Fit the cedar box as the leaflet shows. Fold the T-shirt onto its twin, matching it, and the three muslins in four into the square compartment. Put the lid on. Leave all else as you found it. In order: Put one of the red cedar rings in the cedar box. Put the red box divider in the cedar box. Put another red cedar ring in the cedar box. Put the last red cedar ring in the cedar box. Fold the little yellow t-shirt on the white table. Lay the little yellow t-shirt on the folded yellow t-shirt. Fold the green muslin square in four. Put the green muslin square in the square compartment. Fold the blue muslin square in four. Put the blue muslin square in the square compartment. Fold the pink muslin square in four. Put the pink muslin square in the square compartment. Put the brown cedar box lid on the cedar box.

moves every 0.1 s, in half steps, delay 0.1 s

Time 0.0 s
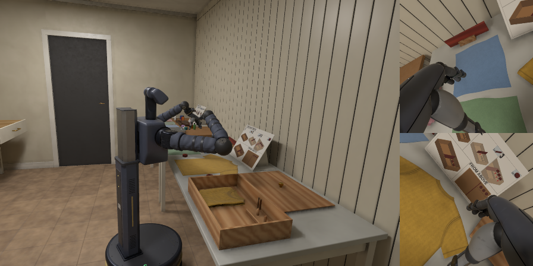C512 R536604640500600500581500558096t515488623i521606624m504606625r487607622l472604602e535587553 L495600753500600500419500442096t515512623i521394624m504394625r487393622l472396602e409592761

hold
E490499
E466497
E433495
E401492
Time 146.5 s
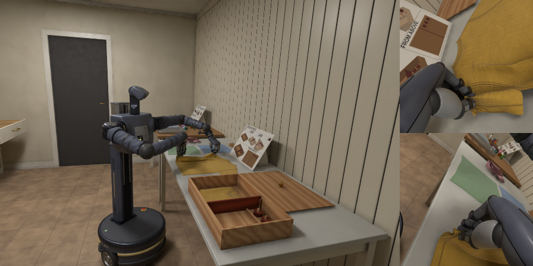C512 R467641681498598517486483598000t514541625i521552626m502550627r487547622l472549609e426608588 L537644718500600500431500572000t516462625i522448626m503453625r487453622l472451609e466589793

L514472469508518504500
L514472467508518504500m502510494
L514472467508518504500
L514472467508518506500
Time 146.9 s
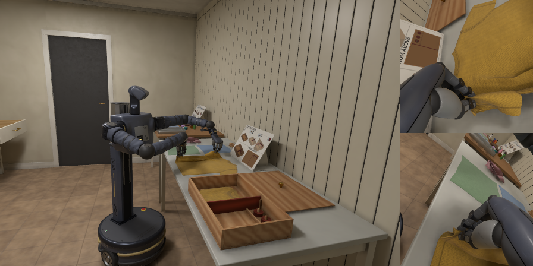C512 R467641681498598517486483598000t514541625i521552626m502550627r487547622l472549609e426608588 L539639712498600505440495580000t516462625i522448626m503453625r487453622l472451609e473588788

L514472467506518506500
L514474469506518504500
L511480477506514502500
L507486482504510502500
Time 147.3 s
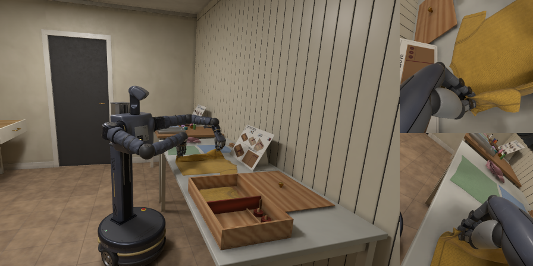C512 R467641681498598517486483598000t514541625i521552626m502550627r487547622l472549609e426608588 L543632705494599511454488588000t517462625i522448626m505453626r487453622l472451609e482585778

L503492490
L500496498500502500500
hold
hold
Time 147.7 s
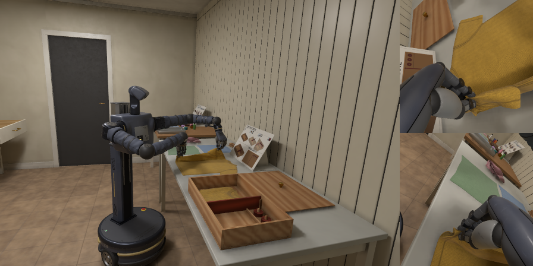C512 R467641681498598517486483598000t514541625i521552626m502550627r487547622l472549609e426608588 L543631703494599512457486589000t517462625i522448626m505453626r487453622l472451609e484584777

hold
R500500496502500500500 L503502492504502500500
R503502490506498500500 L505504484506504502500e517488477
R505502484510498503500 L508506472510506505500
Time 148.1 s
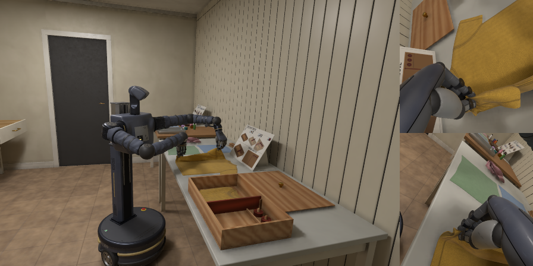C512 R467641680498598518486482597000t514541625i521552626m502550627r487547622l472549609e425609587 L544631702494599514458484589000t517462625i522448626m505453626r487453622l472451609e485583775

R505502480512498503500 L510504465512508505500
R505504480512498501500 L510506463514510505500
R503504480512498501500 L510508465514510505500
R503504482512498503500 L508510466514510505500
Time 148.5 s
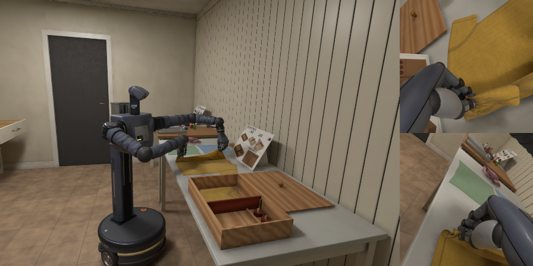C512 R468642677496596527485473595000t514541625i521552626m502550627r487547622l472549609e422614585 L546632695491597524465475590000t517462625i522448626m505453626r487453622l472451609e492581764

R505504482512498503500 L508512466514508505500
R505506482512498503500 L508516468512508503500
R505508482512498503500 L508520472512508503500
R505510484512500503500 L506520474512508503500
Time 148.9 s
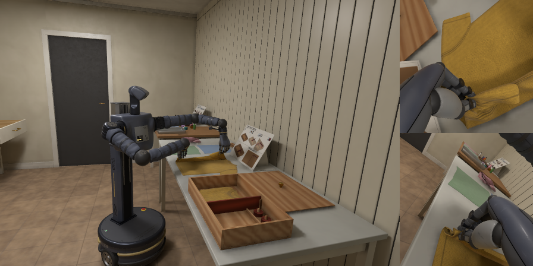C512 R469643673494593536484464592000t514541625i521552626m502550627r487547622l472549609e419618584 L548636689490594534472465589000t517462625i522448626m505453626r487453622l472451609e497581753

R503512484512500501500 L506522476510506503500
R503514486510498501500 L505526480510506503500
R503514488508498503500 L505526480510506503500
R503514488508498503500 L505526480510506503500
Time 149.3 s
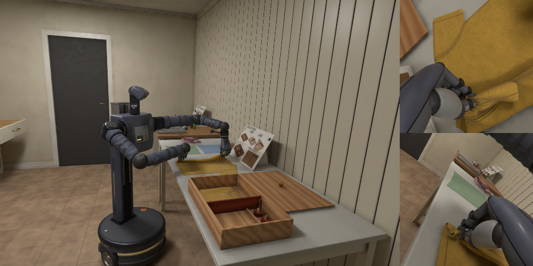C512 R470645670492590543484456588000t514541625i521552626m502550627r487547622l472549609e417623584 L549641684489590542477457587000t517462625i522448626m505453626r487453622l472451609e500582744

R503514488510500501500 L503526482510506503500e509500460
R503514488510500501500 L503526480510506501500
R503514488508498503500 L503522480510506501500
R503510492508498503500 L503520486508506503500
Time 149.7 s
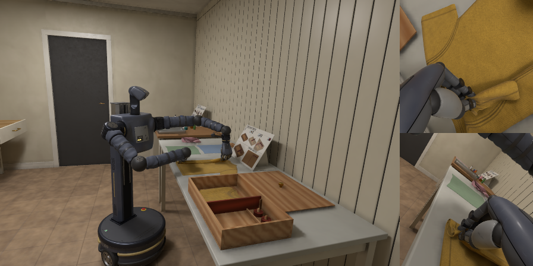C512 R470648667491586549484450585000t514541625i521552626m502550627r487547622l472549609e415627585 L550646680490587549482450585000t517462625i522448626m505453626r487453622l472451609e502583735

R502508494 L503514492
L500508496502500500500
hold
hold
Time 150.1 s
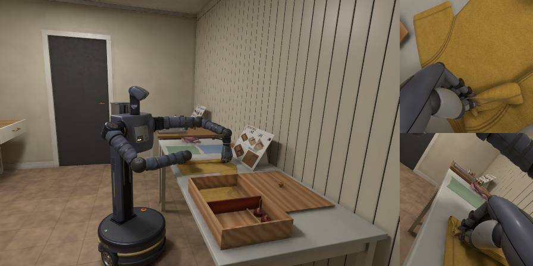C512 R471650666490585552484447583000t514541625i521552626m502550627r487547622l472549609e415628585 L550649678490585552484447583000t517462625i522448626m505453626r487453622l472451609e503584732

hold
hold
L500498500
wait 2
R500500502
R500500504 L500500502
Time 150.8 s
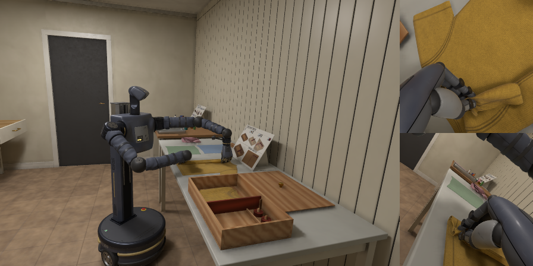C512 R471650666490585552484447583000t514541625i521552626m502550627r487547622l472549609e415628585 L550649678490585552484447583000t517462625i522448626m505453626r487453622l472451609e503584732

R497498508
R495498512e500496500 L500500504
R495498512e502496500 L498500504
R495498512e502500502 L498500504
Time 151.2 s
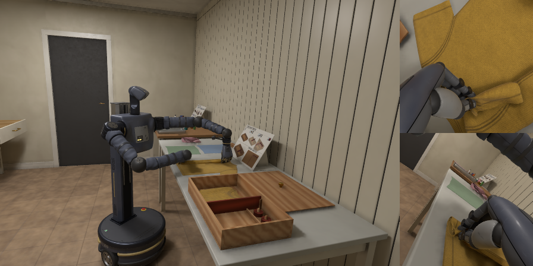C512 R470649668490585552484447584000t514541625i521552626m502550627r487547622l472549609e415627585 L550649679490585552484447583000t517462625i522448626m505453626r487453622l472451609e503583733

R497498510502500500500e500502502
R497500508 L500498502
hold
hold
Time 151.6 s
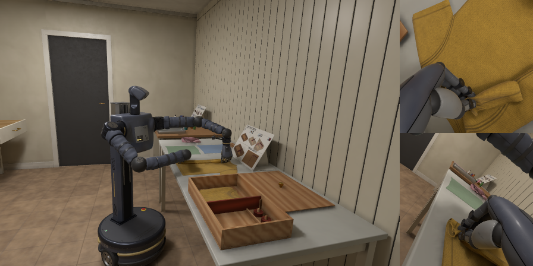C512 R469649670490585552484447583000t514541625i521552626m502550627r487547622l472549609e415628586 L550649679490585552484447583000t517462625i522448626m505453626r487453622l472451609e502583733

hold
Rt506538480i498479490m503488493l500501500 Lt503462480i496523489m500510494r500499500l500499500
Rt504522489i499493496m502499496r499509501l498508501 Lt501478490i498511495m499499498r499491501l498493501
Rt502494498i500511499m501515499r499521501l498520501 Lt499503498i499490499m498484500r499479501l499480502
Rt501477500i500519500m502521499r500522500l500525500 Lt498519500i499481500m498475500r499476500l500478501
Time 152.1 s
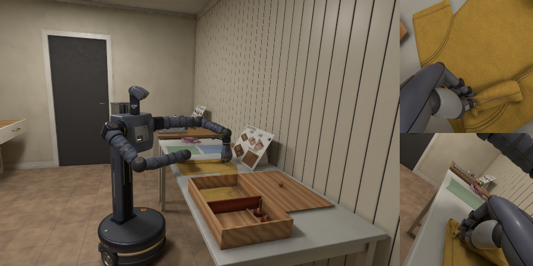C512 R470649670490585552484447583000t514542625i521553626m501551626r487549622l472551609e415628586 L550649679490585552484447583000t517461625i523447626m506452626r487451622l472449609e502583733

Rt501474500i499518499m502516499r501514499 Lt498523500i498481499m500476500r501485499
Ri500514500m501513500r501509499 Lt499518500i499485499m500486499r501490499l500489499
Rt500493500i500505500m500506500r500506499l501504499 Lt500506500i500494499m500496500l501494499
Rt500495501m500503500 Li500498500
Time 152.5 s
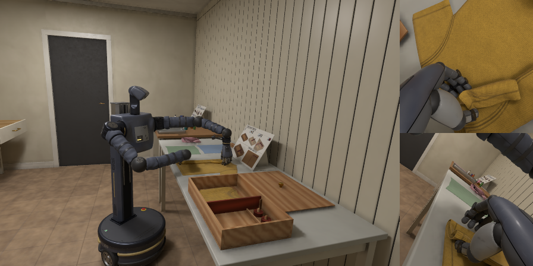C512 R469649670490585552484447583035t515523623i521573625m504571625r487571622l472575610e415628586 L550649680490585552484447583039t515481624i521427625m504426625r487428622l471427610e502583733

Rt500495501
Lt500499500
R500502500t500494501
hold
Rt500493501
hold
R500502498
R500498496t500493501 L500496498i501499501
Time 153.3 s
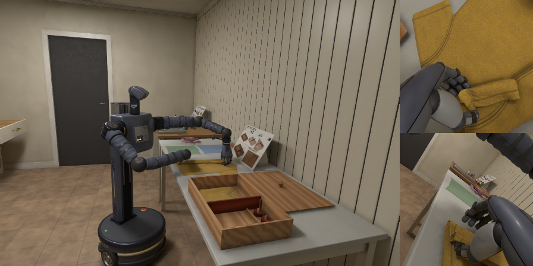C512 R469649671490585552484447583039t515521624i521575626m504574625r487575621l472577609e415628586 L550649679490585552484447583040t515481624i521426625m504426625r487425621l472423609e502583733

R502492494 L500488494
R502486494 L503480492
R501480492 L501474492i500500499
R501476492498500500500t500502499 L498468498496500500500i499501499
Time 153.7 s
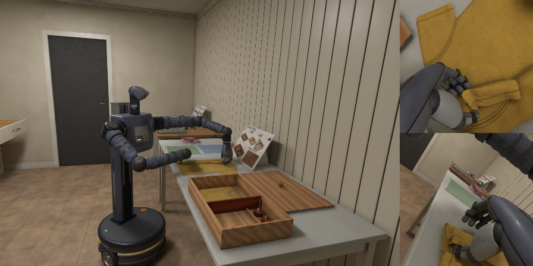C512 R470646669490585552484447583045t515514625i521575626m504574625r487575621l472577609e415626585 L550645678490585552484447583041t515481624i522425626m504426625r487425621l472423609e503582732

R498472494492502499500t500504499 L496464508490498497500
R492468497484502497500t500504499 L488464527480494495500
R488466501478504497500t500503500 L481464545472490492500
R486470505476506496500 L477464553470490492500
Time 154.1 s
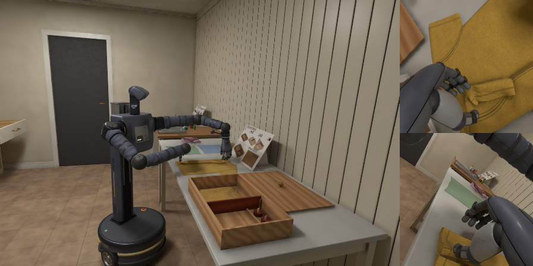C512 R469640668492589545484454588041t515518624i521575626m504574625r487575621l472577609e416622583 L549638681491590542480457588040t515481624i521426625m504426625r487425621l472423609e501580740

R484474505474504496500 L477466551470492492500
R484476505472504496500e515440487 L477470549470490492500
R486476505474506496500 L477470551470490492500
R486476507474506496500 L477468551470490492500
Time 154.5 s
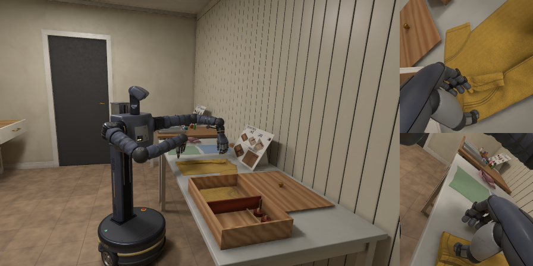C512 R466635668496596526487473596040t515519624i521575626m504574625r487575621l472577609e419611579 L544631692495598520471480593040t515481624i521426625m504426625r487425621l472423609e493582764

R486478507474504496500 L479470547472492494500
R488482503480502497500 L484478537480494495500
R492490501488502497500 L490488523488496497500
L496494508494498500500
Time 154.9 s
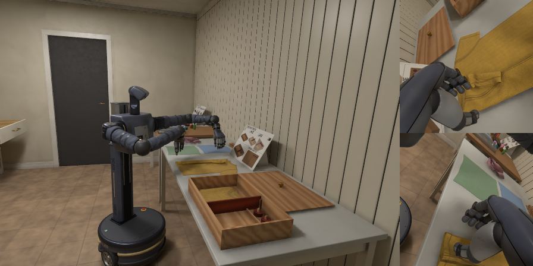C512 R463631669499600509490491599040t515519624i521575626m504574625r487575621l472577609e422599579 L540625701500600501465499594040t515481624i521426625m504426625r487425621l472423609e480585781

R500498498
hold
hold
B502500500
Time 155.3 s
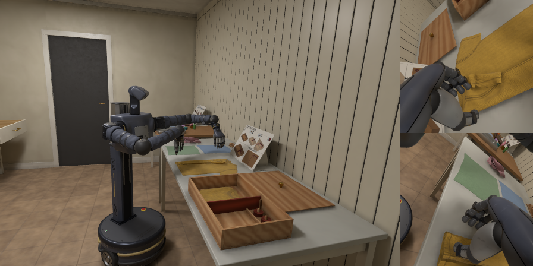C512 R463630669499600509490491599040t515519624i521575626m504574625r487575621l472577609e422598579 L540625701500600500464500593040t515481624i521426625m504426625r487425621l472423609e480585781

B513500500
B527500500
B538500500
B538500500
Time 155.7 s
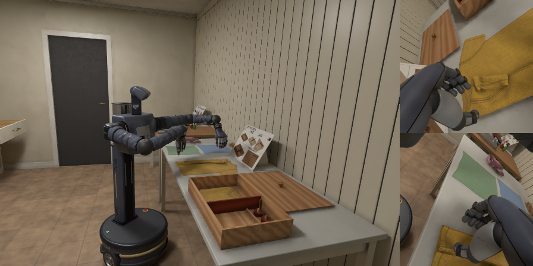C512 R471630663499600509490491599040t515519624i521575626m504574625r487575621l472577609e431598574 L548625695500600500464500593040t515481624i521426625m504426625r487425621l472423609e488585776

B528500500
hold
hold
hold
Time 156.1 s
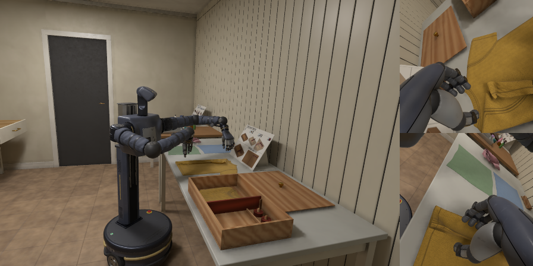C512 R478631659499600509490491599040t515519624i521575626m504574625r487575621l472577609e437599570 L554626691499600500464499593040t515481624i521426625m504426625r487425621l472423609e494585772

hold
hold
hold
hold
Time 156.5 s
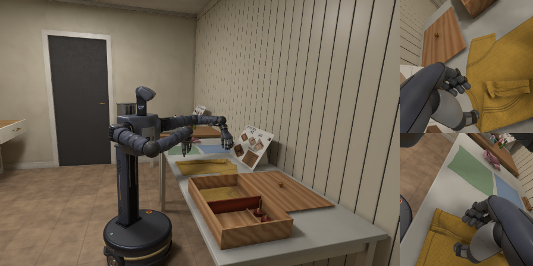C512 R478631659499600509490491599040t515519624i521575626m504574625r487575621l472577609e437599570 L554626691500600500464500593040t515481624i521426625m504426625r487425621l472423609e494585772

R496500504 L496498502
R496506508498500500500 L498508506498500498500
R493512518494498500500 L499520512494498498500
R486518529490498497500 L499530520490498497500
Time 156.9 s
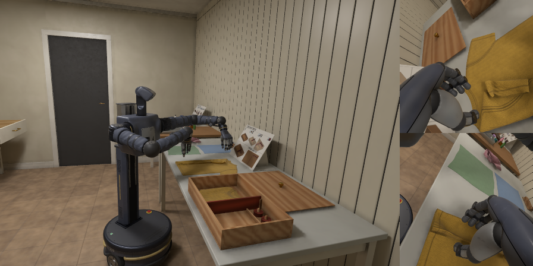C512 R477632661499600507489493599040t515519624i521575626m504574625r487575621l472577609e438598571 L554627692501600498464502593040t515481624i521426625m504426625r487425621l472423609e492586774

R480524539488498497500 L496538526488498495500
R479526543488498499500 L494542528488498495500
R481526541486498499500 L494542526488498495500
R481528539488498497500 L497540522488498495500
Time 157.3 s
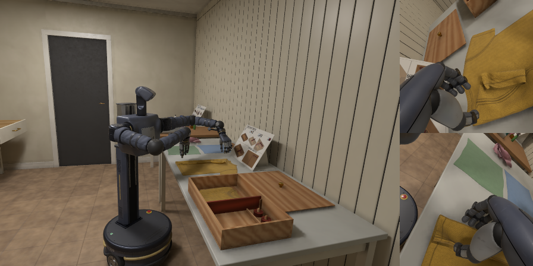C512 R472637669500600497488503599040t515519624i521575626m504574625r487575621l472577609e442596578 L553636698504599490463511592040t515481624i521426625m504426625r487425621l472423609e486588779

R482528537490498497500 L497538520490498495500
R486528527492498499500 L499534514494498498500
R491530515494498500500e509500517 L499532508496498500500
R496530508 L500530502
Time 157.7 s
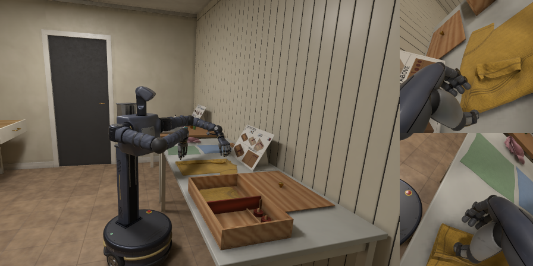C512 R469644675501600490486510599040t515519624i521575626m504574625r487575621l472577609e446596583 L553644701507599484462517591040t515481624i521426625m504426625r487425621l472423609e483589781

R498526504 L500528500
R498526500 L498524500
R500526500 L498522500
R500520500 L500518500
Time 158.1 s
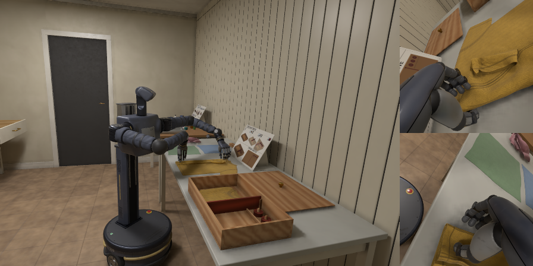C512 R469649676501600490486510599040t515519624i521575626m504574625r487575621l472577609e446598584 L553649701506598484461517591040t515481624i521426625m504426625r487425621l472423609e483589781

R500512500 L500512498
hold
hold
L500504500
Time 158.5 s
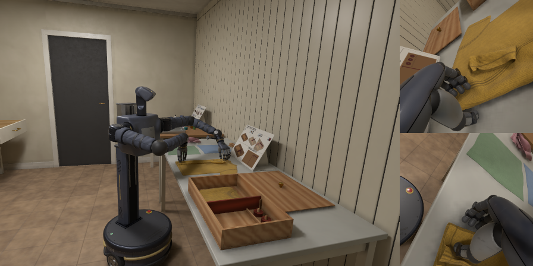C512 R469651676502600490486510599040t515519624i521574626m504574625r487575621l472577609e445600584 L553651701507598484462517591040t515481624i521426625m504426625r487425621l472423609e484589781

hold
Rt500504500i500495499m500496500r500496500l500495500 L500504500498500498500t500496500i500504500m500505500r500504500l500503500
R500502498496500500500t500505500i500494500l500494500 L500504498492500496500r500505500l500504500
R500502494494500500500m500496500r500496500l500494500 L500504496486500495500t500495500i500504500m500506500r500505500l500504500
R502500494494500500500t500504500i500496500m500496500r500496500l500495500 L500504496486500495500t500496500i500504500m500506500r500505500l500505500
R502502494494500500500t500504500i500494500m500496500r500496500l500495500 L502504496488500495500t500496500i500504500m500506500r500505500l500505500
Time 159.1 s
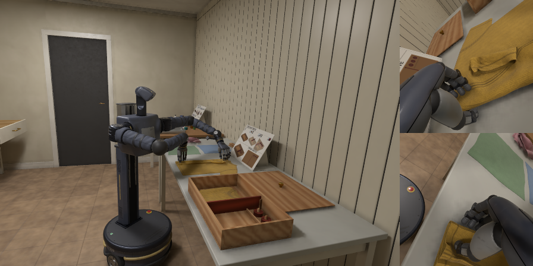C512 R469651675502599488486512598030t515524624i521569626m504570625r487571621l472571609e446599584 L553651700510597478462524589032t515478624i521430625m504431626r487430621l472428609e482589782

R502502494494500498500t500504500i500494500m500496500r500496500l500495500 L502506494490500495500i500504500m500506500r500505500l500505500
R503502492494500498500t500504500i500495500m500496500r500496500l500495500 L502506494492500497500t500497500i500504500m500506499r500505500l500505500
R501502492494500500500t500504500i500494500m500496500r500496500l500495500 L503504492t500497500i500504500m500506499r500505500l500506500
R502502494494500500500t500504500i500494500m500496500r500496500l501495500 L503504492i500504500m500505500r500505500l501506500
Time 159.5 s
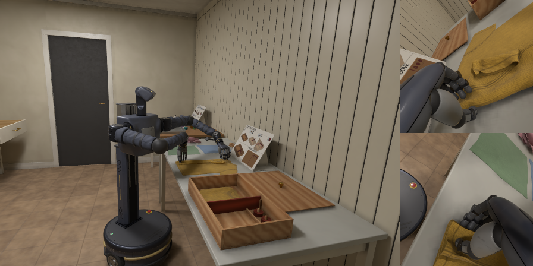C512 R469652674503599484486516598021t515528624i521563626m504565625r487566621l472565609e446598585 L553651700512595472463530588023t515474624i521435625m504438625r487436621l472433610e482590782

R502502494492500499500t500504500i500494500m500495500r500496500l501495500 L503502492t500497500i500504500m500504500r500505500l501506500
R502500494492500499500t500505500i500494500m500495500r500496500l500496500e503500508 L503500492t500497500i500505500m500504500r500505500l500506500
R500500494494500500500t500505500i500494500m500495500r500496500l500496500e500514504 L503500492t500497500i500505500m500505500r500505500l500506500
R500500496t500505500i500494500m500495500r500496500l500496500e498516500 L502498494t500496500i500505500m500505500r500505500l500506500
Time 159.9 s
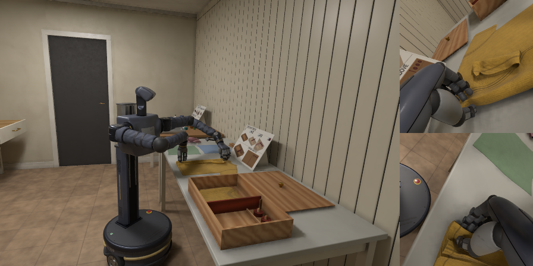C512 R470652672503598478486522597008t515534625i521555626m504559625r487561621l472559609e447598586 L554651698512595472463531588012t515470624i521441625m504445625r487443622l472442610e483589781

R500498496t500505500i500493499m500495500r500496500l500496500 L502498496i500505500m500505500r500505500l500506500
R500498496t500506500i500493498m500495500r500495500l500496500 L502498496t500496500i500505500m500505500r500505500l500506500
Rt500508499m500495500r500495500l500495500 L500498498t500496500i500505500m500505500r500505500
Rt500504499i500497499m500494500r500495500l500495500 Lt500495500i500506499r500505500
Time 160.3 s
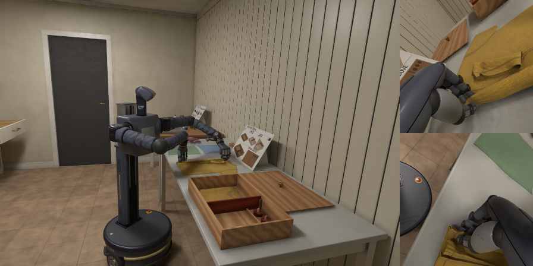C512 R470651671503597477486523596002t515535626i521550626m504554626r487555621l472554609e447598586 L555651697512595472463531588004t515467624i521446626m504450626r487449622l472449610e484590781

Rm500494499r500495500 Lt500494500i500506499
Rt501513496i499495498m500497498r500494500 Lt500494500i500505499
Rt503528490i498487495m500495497 Lt500492500
Rt505541481i498481491m501492495 Lt501483494i499509496m501506497
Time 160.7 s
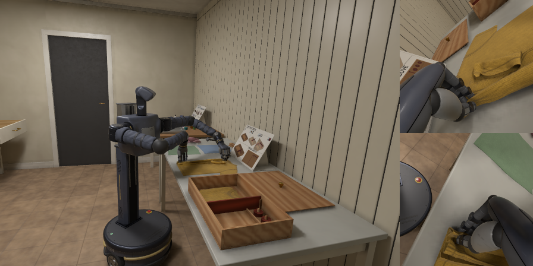C512 R470651671503597477486523596001t515534626i521550625m504550626r487550622l472549609e447598586 L554651697512595472463531588000t515465625i521449626m503452626r487453622l472451610e484590781

Rt506544477i498478489m501490494 Lt503469486i498516493m501509495
Lt505459478i497523489m502512493
hold
hold
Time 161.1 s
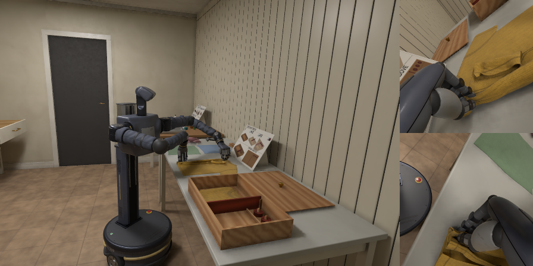C512 R470651671503597477486523596000t515537625i521551626m504551626r487548622l472549609e447598586 L554651697512595472463531588000t516462625i523449626m502453625r487453622l472451610e484590781

R500496498 L500494498
R500490496 L502488496
R500482494 L502482494
R501476490 L503476490
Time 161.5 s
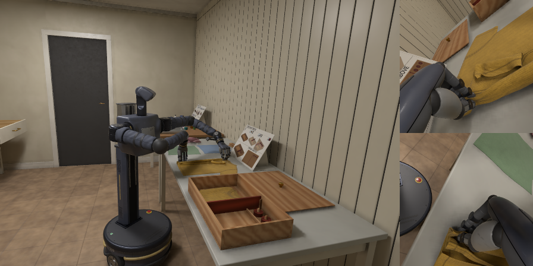C512 R470650671503597477486523596000t515537625i521551626m504551626r487548622l472549609e447598586 L555649697512595472463531587000t515462625i522449626m502453625r487453622l472451610e484589781

R503470484504500500500 L503470484502500500500
R505468478506500500500 L505468478504500500500
R506468474506500500500 L508468472506500502500
R506468472508500501500 L510468471506500502500
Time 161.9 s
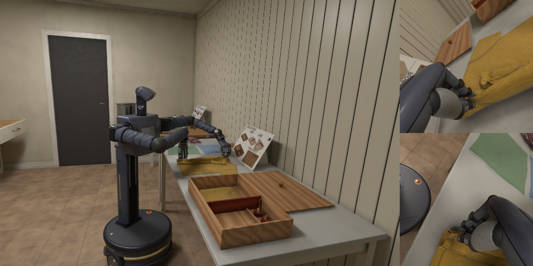C512 R471644668503598480486520597000t515537625i521551626m504551626r487548622l472549609e445596582 L556643694512596473463530588000t515462625i522449626m502453625r487453622l472451610e485589780

R506468470508500503500 L510466473506500502500
R506468470508502503500 L508466472506500502500
R506468470508502501500 L508466470506500502500
R506468472508500501500 L510468471506500502500
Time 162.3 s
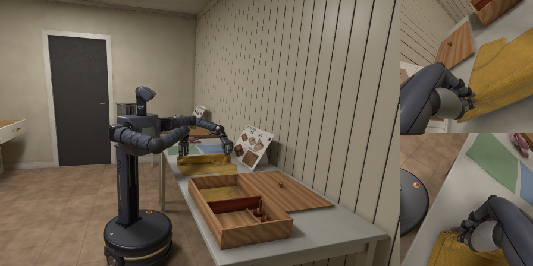C512 R472637662502599486487514598000t515537625i521551626m504551626r487548622l472549609e442595576 L557636688510597477462525589000t515462625i522449626m502453625r487453622l472451610e490589776

R506468470508500503500 L510468471506500502500
R508470468508500503500e491502487 L510470471506500502500e526484474
R508472468508500503500e482496475 L510472469506500502500
R506474466508500501500 L510472467506500502500
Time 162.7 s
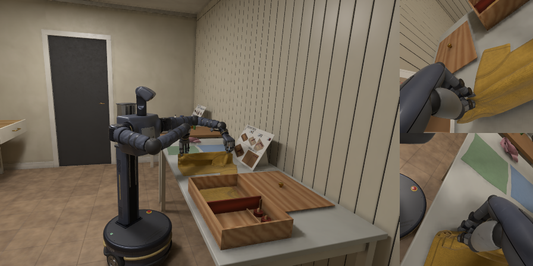C512 R474629655501600493486507599000t515537625i521551626m504551626r487548622l472549609e437595570 L560628680508598482462519590000t515462625i522449626m502453625r487453622l472451610e496586769

R506474464508500501500 L508474464506500502500
R508476464508500503500 L510474465506500502500
R510478463508500503500 L510476465506500500500
R510478463508500501500 L512478463506500500500
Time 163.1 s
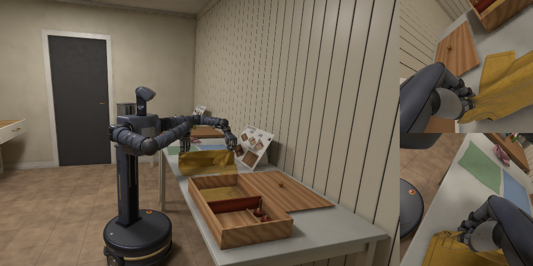C512 R476624647500600499486501599000t515537625i521551626m504551626r487548622l472549609e433595565 L562623673506599487461514591000t515462625i522449626m502453625r487453622l472451610e502583762

R508480462508500501500 L510478463506500502500
R508480464508500501500 L510480465506500502500
R506486470506500502500 L508484472
R505490480 L505488480502500500500
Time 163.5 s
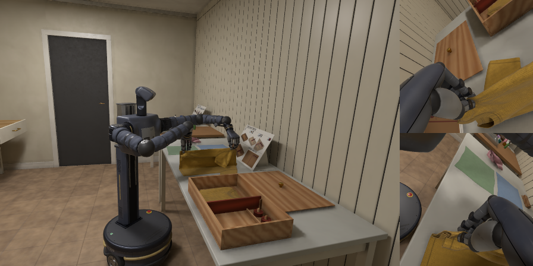C512 R478620640500600505486495599000t515537625i521551626m504551626r487548622l472549609e431596562 L564619666504599491461510592000t515462625i522449626m502453625r487453622l472451610e506581755

R503494492
R500496498500500500500 L502498498
hold
hold
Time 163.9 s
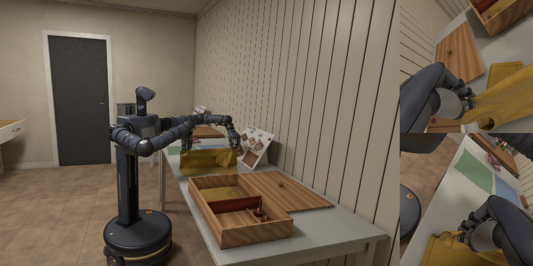C512 R478618638499600506486493599000t515537625i521551626m504551626r487548622l472549609e430596562 L565617663504600492461509592000t515462625i522449626m502453625r487453622l472451610e508580752

hold
hold
hold
hold
